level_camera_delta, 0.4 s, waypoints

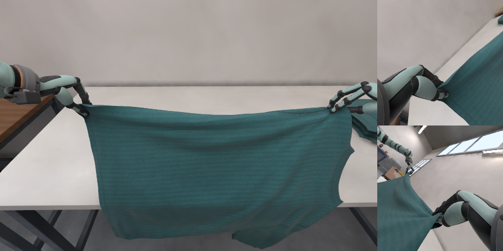R 346 234 360, -61 71 35, -61 -71 35, 0, tips 9 34 104, 18 38 104, 3 42 107. L -241 234 359, 23 95 20, -21 25 -94, 0, tips 13 -30 106, 18 -42 105, 4 -39 105. Base. Head 0 25. Camera 1289, 0 62 78, 100 0 0

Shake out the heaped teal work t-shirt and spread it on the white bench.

R500499499t508529485i497483490m502486492 L500499499t504466483i496522488m500510494 B603500498
